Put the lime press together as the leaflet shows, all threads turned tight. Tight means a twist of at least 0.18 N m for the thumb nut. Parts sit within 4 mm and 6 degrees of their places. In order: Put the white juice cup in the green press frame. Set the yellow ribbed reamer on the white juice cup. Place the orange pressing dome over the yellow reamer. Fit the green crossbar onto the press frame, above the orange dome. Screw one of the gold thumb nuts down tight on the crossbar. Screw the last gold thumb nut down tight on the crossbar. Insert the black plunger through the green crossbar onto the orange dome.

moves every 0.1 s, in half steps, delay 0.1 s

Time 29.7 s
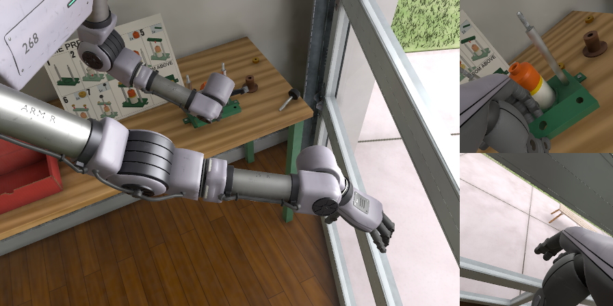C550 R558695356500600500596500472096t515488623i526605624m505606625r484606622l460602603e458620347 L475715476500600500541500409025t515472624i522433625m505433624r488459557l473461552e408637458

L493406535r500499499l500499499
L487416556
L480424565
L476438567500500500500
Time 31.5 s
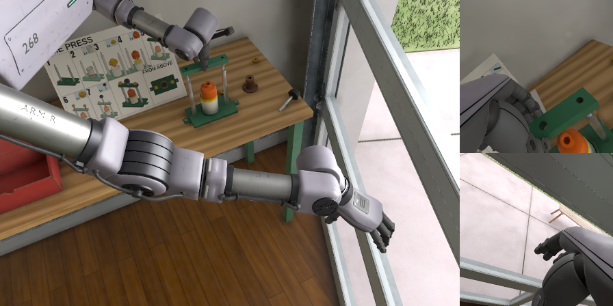C550 R558695356500600500596500472096t515488623i526605624m505606625r484606622l460602603e458620347 L467686499500600500541500409025t515472624i522433625m505433624r488457556l472460551e401618495

L501512497501502497500
L501524497505502496500
L498528496503500497500
L500526500
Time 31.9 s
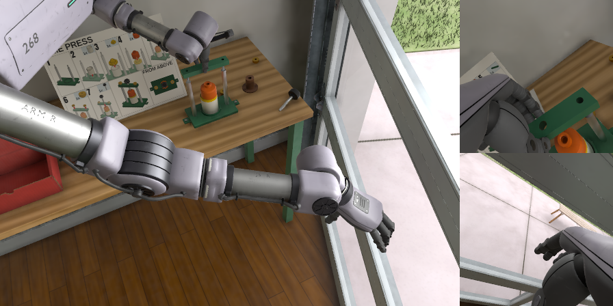C550 R558695356500600500596500472096t515488623i526605624m505606625r484606622l460602603e458620347 L467690498502600502540501408025t515472624i522433625m505433624r488457556l472460551e399621490

L501524502
L500524500t502485496i499509498m500506498
L500514500t500495499i500503500m500502500
L500506500t500501500i500499500m500499500
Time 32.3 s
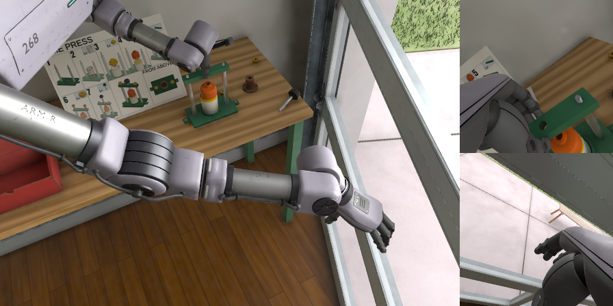C550 R558695356500600500596500472096t515488623i526605624m505606625r484606622l460602603e458620347 L467695498502600502540501408025t515472624i522433625m505433624r488457556l472460551e399622488

hold
Li500499500m500499500
Lt500501500i500499500m500499500
Lt500503500i500497500m500497500
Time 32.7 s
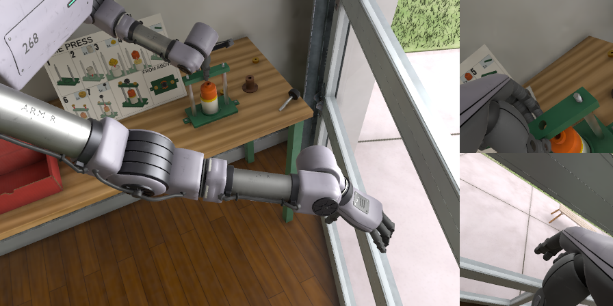C550 R558695356500600500596500472096t515488623i526605624m505606625r484606622l460602603e458620347 L467696498502600502540501408029t515475624i522430626m505430625r488457556l472460551e399623487

Lt500504500i500496500m500496500
Lt500504500m500497500r500500501l500500501
Lr500501505l500501504
L501488502r500503506
L502468506r500502507l500501504
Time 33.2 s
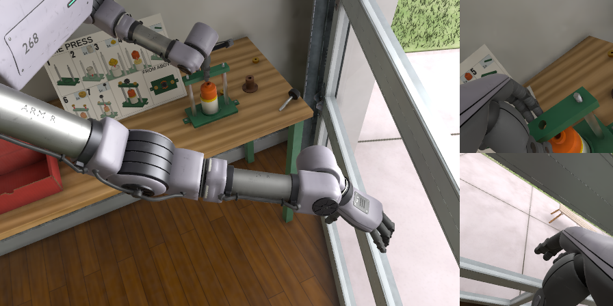C550 R558695356500600500596500472096t515488623i526605624m505606625r484606622l460602603e458620347 L467695498502600502540501408037t515479624i523427626m505427625r488458559l472460553e399622488

L515454524t500504501i500497500m500497501r500501505l500501504
L532454550r500500504l500501504
L547464571t500503500l500501503
L554482581l500501502
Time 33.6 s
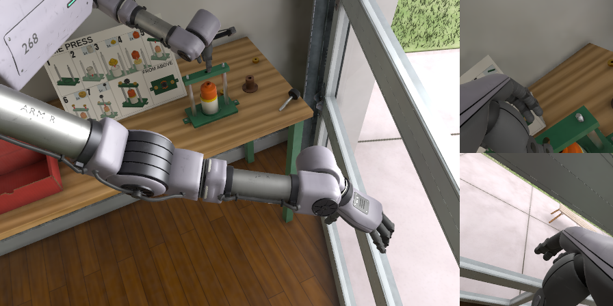C550 R558695356500600500596500472096t515488623i526605624m505606625r484606622l460602603e458620347 L472686506503600502540501408043t515482625i523424626m505425625r489460565l473462558e408611506

L560494585m500499500
L558502586
L555504585
L556506587
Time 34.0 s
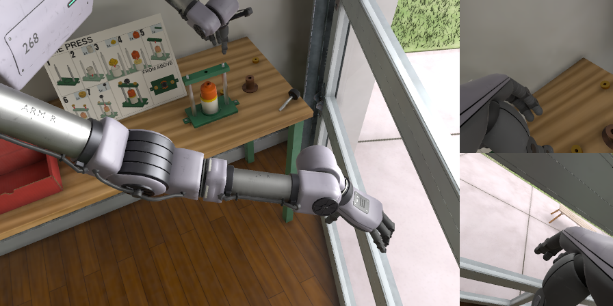C550 R558695356500600500596500472096t515488623i526605624m505606625r484606622l460602603e458620347 L484686524502600502540501408044t515483624i523424626m505424626r489460566l473463559e424598519

L558506591
L554506588
L546506578
L536506559
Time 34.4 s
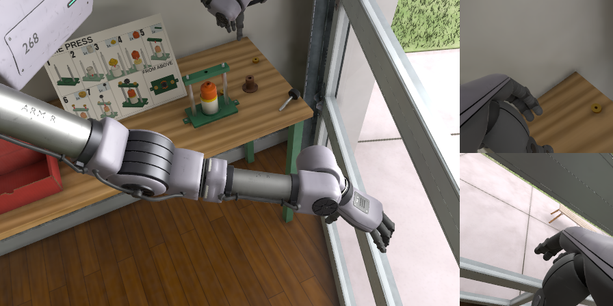C550 R558695356500600500596500472096t515488623i526605624m505606625r484606622l460602603e458620347 L496687544502600501540500409044t515483624i523424626m505424626r489460566l473463559e434599519

L522504536
L508502514
L501502502
hold
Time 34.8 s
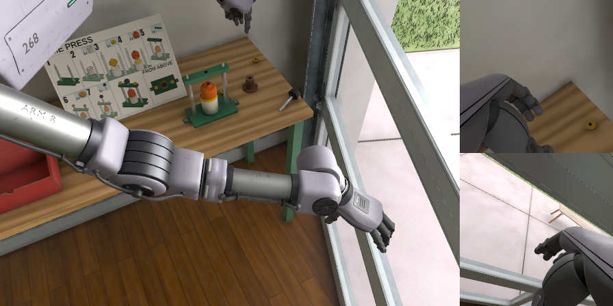C550 R558695356500600500596500472096t515488623i526605624m505606625r484606622l460602603e458620347 L500687551502600502540500408044t515483624i523424626m505424626r489460566l473463559e436602517

hold
R500504500 L500504500
R500514500e500514500 L500514500e500516500
R500528500e498532501 L499528498e499528503
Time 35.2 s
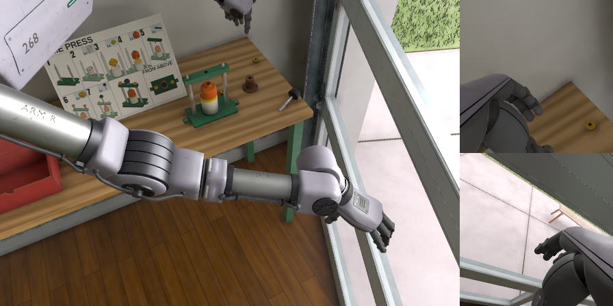C550 R558695356500600500596500472096t515488623i526605624m505606625r484606622l460602603e458621347 L500688550502600502540501408044t515483624i523424626m505424626r489460566l473463559e436604517

R498542501e500542500 L497542499e500542500
R500550500e506538498 L500552500e499554492
R502548499e505536496 L502548499e501552493
R502546499e504538498 L502546499e500548496
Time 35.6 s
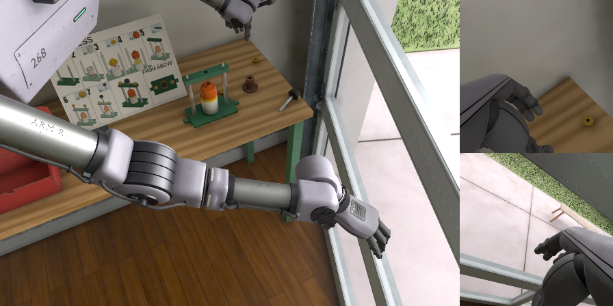C550 R558705356500600500596500472096t515488623i526605624m505606625r484606622l460602603e459629347 L500698550502600502540501408044t515483624i523424626m505424626r489460566l473463559e436614516

R498542501e500542500 L501540502e500542500
R498540501e498542501 L500540500e499538503
R500540500e500540500 L500540500e498538501
R500540500e500540500 L500540500e500540500
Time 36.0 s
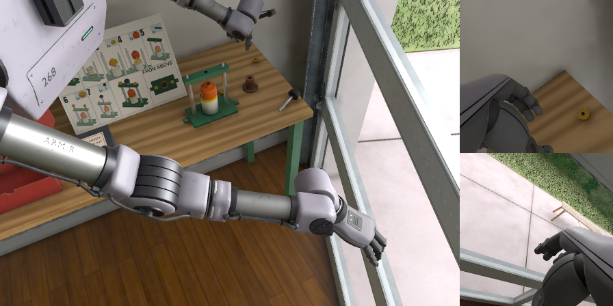C550 R558714356500600500596500472096t515488623i526605624m505606625r484606622l460602603e459638347 L500707550502600502540501408044t515483624i523424626m505424626r489460566l473463559e436623516

R500540500e500542500 L500540500e500540500
R500538500e500540500 L500538500e501538502
R500534500e496544502 L500534500e500532506
R500522500e492542506 L500522500e501516513
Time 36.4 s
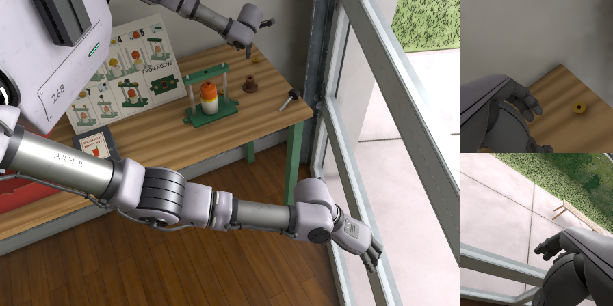C550 R558723356500600500596500472096t515488623i526605624m505606625r484606622l460602603e458647347 L500716550502600502540501408044t515483624i523424626m505424626r489460566l473463559e436632516

hold
hold
hold
hold
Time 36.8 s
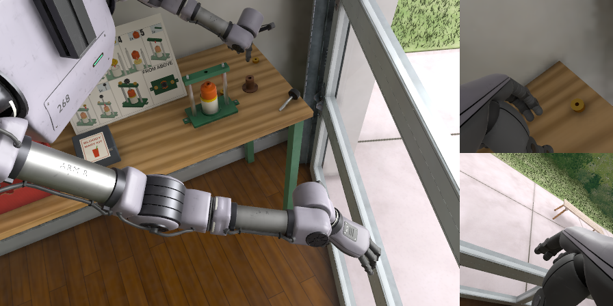C550 R558725356500600500596500472096t515488623i526605624m505606625r484606622l460602603e458650347 L500717551503600502540501408044t515483624i523424626m505424626r489460566l473463559e436632517

hold
L510506518500512500500
L522512536499526503500
L528516545499534503500
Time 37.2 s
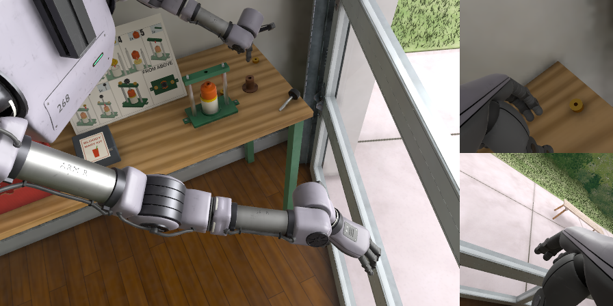C550 R558725356500600500596500472096t515488623i526605624m505606625r484606622l460602603e458650347 L501718552502600502537501407044t515483624i523424626m505424626r489460566l473463559e436632517

L529520549500536500500
L531532552500536500500
L533540551501536502500
L526544535501536502500
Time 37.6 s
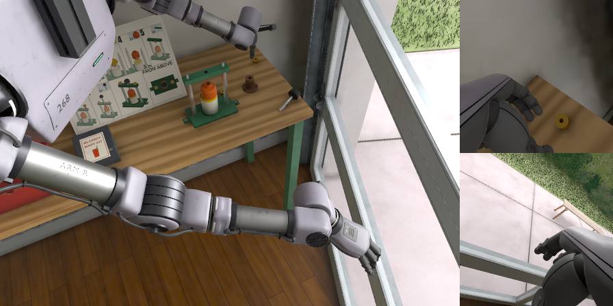C550 R558725356500600500596500472096t515488623i526605624m505606625r484606622l460602603e458650347 L508724564501600500509500400044t515483624i523424626m505424626r489460566l473463559e441640511

L517542521500532500500
L506528508500518500500
L503510501502506499500
hold
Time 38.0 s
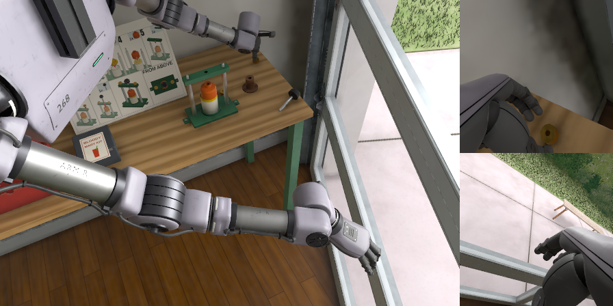C550 R558725356500600500596500472096t515488623i526605624m505606625r484606622l460602603e458650347 L511731568499600500491499400044t515483624i523424626m505424626r489460566l473463559e445644507

L500500500
L498502501t500498500i500502500m500502500
L500512500t500495500i499506500m500506500
L502524499t500492500i499509500m500509500
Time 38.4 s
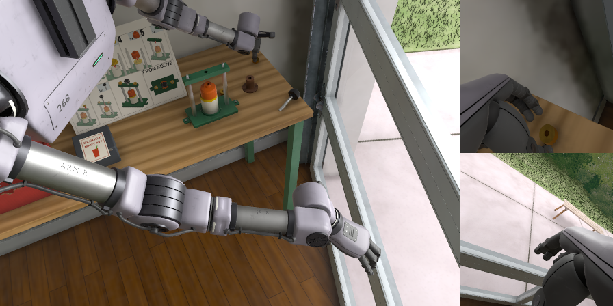C550 R558725356500600500596500472096t515488623i526605624m505606625r484606622l460602603e458650347 L511731568500600500490500400042t515482624i523425626m505424626r489460566l473463559e445645506

L502528499t500489500i499511500m500511500
L500524500t500489500i499511500m500511500
L500516500t500490500i499506500m500506500
Lt501500499i500503499m500501499
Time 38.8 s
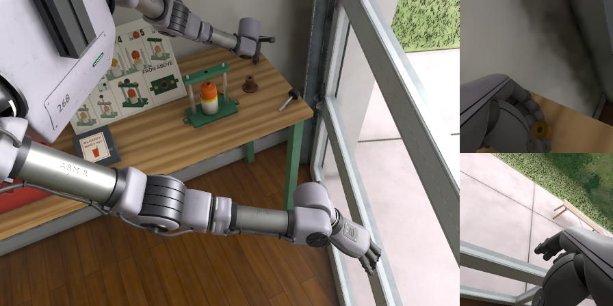C550 R558725356500600500596500472096t515488623i526605624m505606625r484606622l460602603e458650347 L511736568500600500490500400022t514473625i522436626m505436626r489460566l473463559e450648501

Lt501493498i500504498m500503498r500500499l500500499
Lt502487496i499508497m500506497r500500497l500500497
Lt502482495i499509497m500508497
Lr500500497
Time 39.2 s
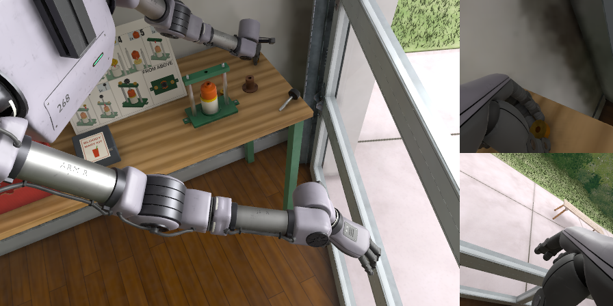C550 R558725356500600500596500472096t515488623i526605624m505606625r484606622l460602603e458650347 L512737568500600500490500400021t515472624i522437625m505437625r489460564l473462558e450648501

Li499509497r500500497l500500498
Lt502483495l500500498
L499498498r500500497l500500498
L504484490r500499497l500499498
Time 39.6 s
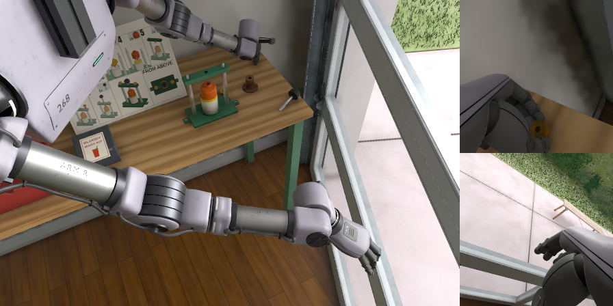C550 R558725356500600500596500472096t515488623i526605624m505606625r484606622l460602603e458650347 L512737568500600500490500400020t515472624i522437625m505437625r489460561l473462555e450648501

R500500500 L512466477
L526454454500502500500r500499498l500499498
L539450432
L545452416r500499498l500499498
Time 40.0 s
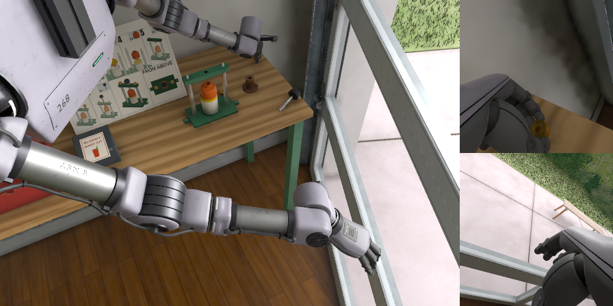C550 R558725356500600500596500472096t515488623i526605624m505606625r484606622l460602603e458650347 L515729560500600501490501401020t515472624i522437625m505437625r488459558l473461553e443645506

L546452413
L546454413
L546454413
L550454412
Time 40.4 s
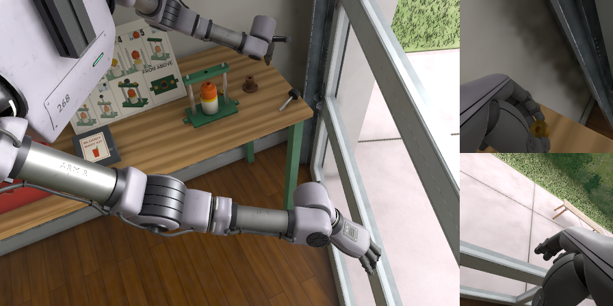C550 R558725356500600500596500472096t515488623i526605624m505606625r484606622l460602603e458650347 L524720544500600501490501401020t515472624i522437625m505437625r488458556l472461551e443645506

L549456414
L548454413
L546456413
L546456413
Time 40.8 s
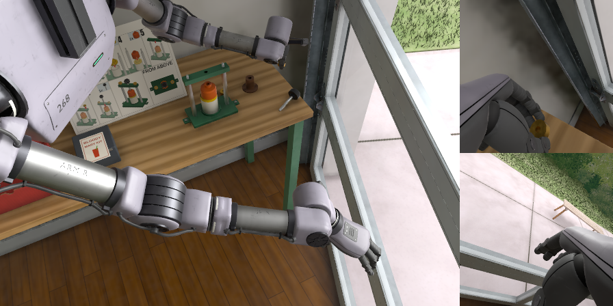C550 R558725356500600500596500472096t515488623i526605624m505606625r484606622l460602603e458650347 L535709522500600500490500401020t515472624i522437625m505437625r488458556l472461551e451653495

L548456413
L548456413
L547456411
L544458414
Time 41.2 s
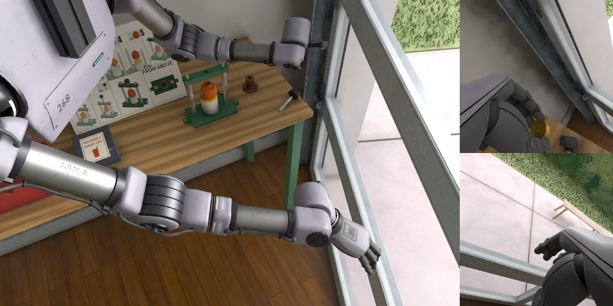C550 R558725356500600500596500472096t515488623i526605624m505606625r484606622l460602603e458650347 L545699503500600500490500401020t515472624i522437625m505437625r488458556l472461551e462659479

L546456413500502500500
L548456413
L546456413500502500500
L546456413
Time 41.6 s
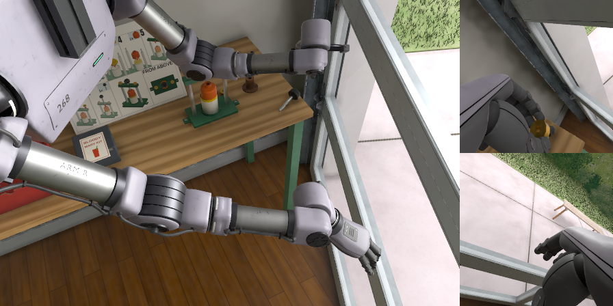C550 R558725356500600500596500472096t515488623i526605624m505606625r484606622l460602603e458650347 L554691487500600500489500401020t515472624i522437625m505437625r488458556l472461551e471660465

L546456418500502500500
L537464432
L527474452500502500500
L513488475
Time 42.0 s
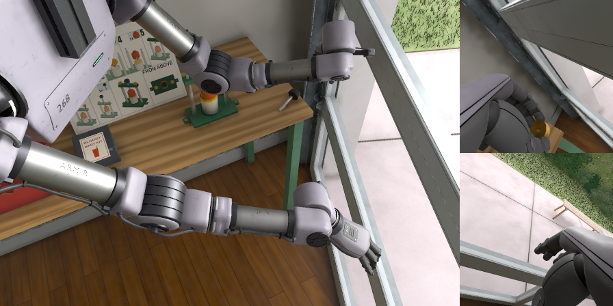C550 R558725356500600500596500472096t515488623i526605624m505606625r484606622l460602603e458650347 L564681468500600500488501401020t515472624i522437625m505437625r488458556l472461551e483655446

hold
hold
hold
B499500501
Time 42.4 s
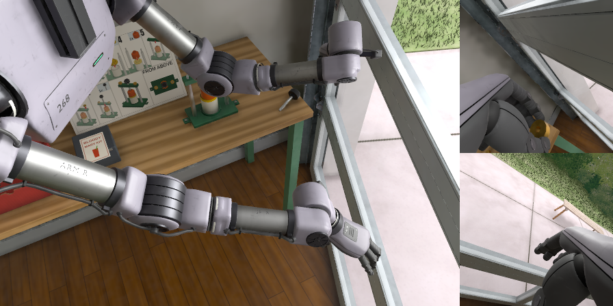C550 R558725356500600500596500472096t515488623i526605624m505606625r484606622l460602603e458650347 L565680466500600501487501401020t515472624i522437625m505437625r488458556l472461551e483655445

B493498507
B481495517
B467492528
B455489538
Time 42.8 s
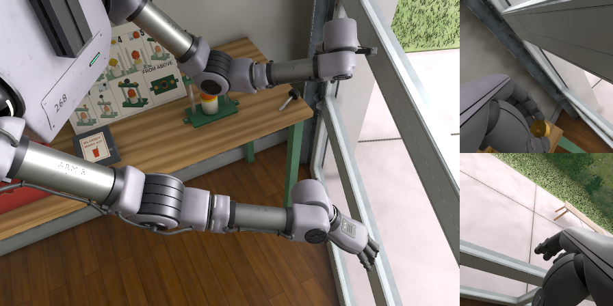C550 R555724361500600500597500475096t515488623i526605624m505606625r484606622l460602603e452650350 L558680471500600500491500400020t515472624i522437625m505437625r488458556l472461551e473655449

B447486546
B442484551
B440484553
B443485551
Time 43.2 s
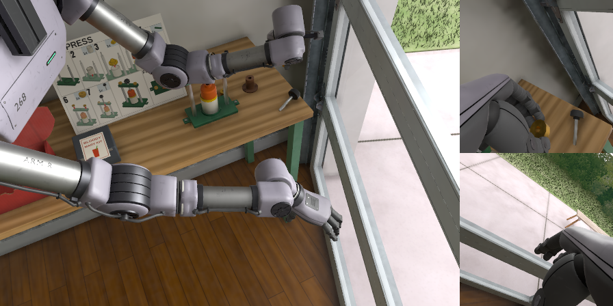C550 R533725383500600500599500489096t515488623i526605624m505606625r484606622l460602603e433650357 L521680492500600500505500400020t515472624i522437625m505437625r488458556l472461551e439655458

B450487544
B458489537
B470492527
B484496515
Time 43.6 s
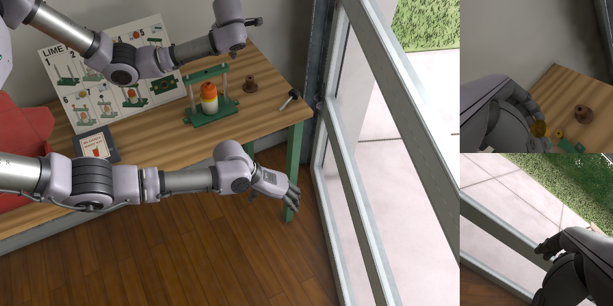C550 R511725399500600500600500502096t515488623i526605624m505606625r484606622l460602603e417650360 L485680506500600500517500402020t515472624i522437625m505437625r488458556l472461551e412655461

hold
hold
Lt501483495i499509498r500499500l500499499
hold
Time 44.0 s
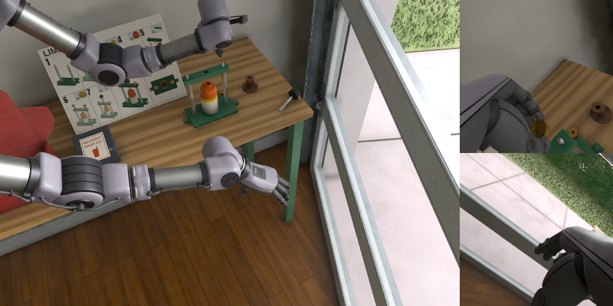C550 R510725401500600500600500504096t515488623i526605624m505606625r484606622l460602603e417650361 L481680507500600500519500402020t515472624i522437625m505437625r488458556l472461551e410655461

hold
hold
L514510496500502500500
L521520493
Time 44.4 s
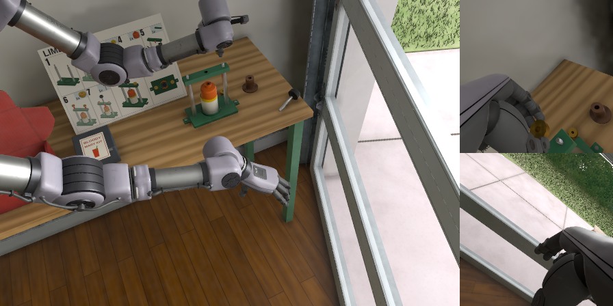C550 R509725401500600500600500504096t515488623i526605624m505606625r484606622l460602603e417650361 L481680507500600500519500402020t514472624i522437626m505437625r488457556l472460550e410655461

L510528493500502500500
L495532498500504500500
L489522500
hold
